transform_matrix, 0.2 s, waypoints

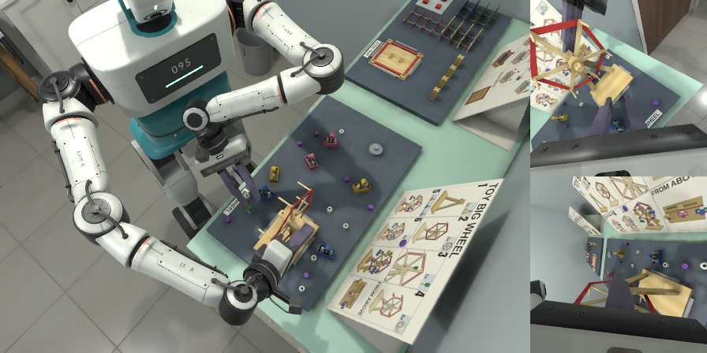R 570 28 187, -21 84 -50, 12 -48 -87, 0. L 398 -18 134, 63 4 -78, -35 -88 -33, 30. Base. Camera 744 -178 972, -39 24 -89, 60 80 -5
right matrix: 0.969 0.122 -0.214 0.570 0.246 -0.483 0.840 0.028 -0.001 -0.867 -0.498 0.187; gripper: 0.000
left matrix: 0.693 -0.353 0.629 0.398 -0.481 -0.876 0.039 -0.018 0.537 -0.329 -0.777 0.134; gripper: 0.030
base: 0.000 0.000 0.000

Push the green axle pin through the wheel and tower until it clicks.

right matrix: 0.969 0.122 -0.214 0.570 0.246 -0.483 0.841 0.028 -0.001 -0.867 -0.498 0.187
left matrix: 0.795 -0.142 0.590 0.393 -0.183 -0.983 0.011 -0.020 0.578 -0.117 -0.807 0.117
